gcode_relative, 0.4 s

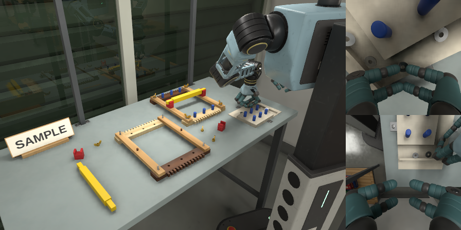R 338 -191 108, 0 1 -100, 92 39 0, 20, tips 19 -18 109, 19 18 109, -19 18 109, -19 -18 109. L 428 -50 -4, 0 0 -100, 14 99 0, 8, tips 19 11 109, 19 -13 109, -19 -7 108, -19 6 108. Base. Camera -582 696 641, 82 -27 -50, -31 -95 1

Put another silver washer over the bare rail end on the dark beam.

T1 G91 G1 X0.0 Y0.0 Z0.0 A0.0 B0.0 C0.0 S19.8
T2 G91 G1 X0.7 Y0.1 Z27.6 A0.0 B0.0 C0.0 S0.0
